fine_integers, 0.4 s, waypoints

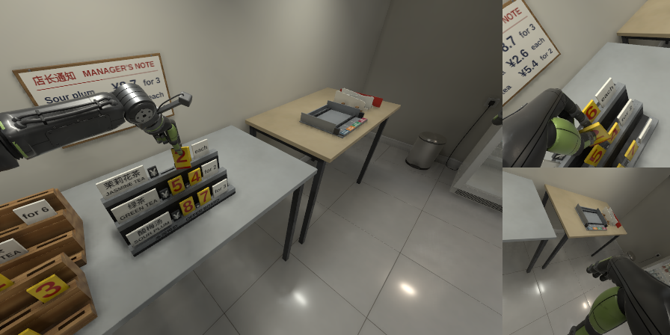R 412 -337 476, 0 0 -100, 100 0 0, 96, tips 15 -12 123, 21 106 124, 4 106 125, -13 107 122, -28 104 102. L 614 314 266, 9 -18 -98, -91 -42 -1, 0, tips 15 -39 124, 16 -55 125, 7 -44 64, -10 -41 58, -21 -40 53. Base. Head 9 37. Camera 109 13 611, 79 12 -61, 15 -99 0
41208,-33661,47561,-22213,-22179,10,9600,1494,-1205,12306,2112,10566,12424,395,10634,12532,-1255,10670,12162,-2815,10436,10223,61369,31447,26568,25476,-16327,2685,0,1472,-3879,12435,1611,-5529,12546,651,-4420,6446,-958,-4136,5790,-2130,-4050,5286,0,0,0,1499,6506

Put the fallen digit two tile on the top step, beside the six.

41222,-33651,47587,-22204,-22178,3,9600,1492,-1200,12307,2113,10562,12425,393,10631,12533,-1256,10666,12164,-2816,10434,10224,61591,36741,26685,29015,-9939,3017,0,1503,-4704,12146,1721,-4725,12274,642,-4409,6512,-963,-4147,5759,-2099,-4058,5298,-5,0,0,1494,6506
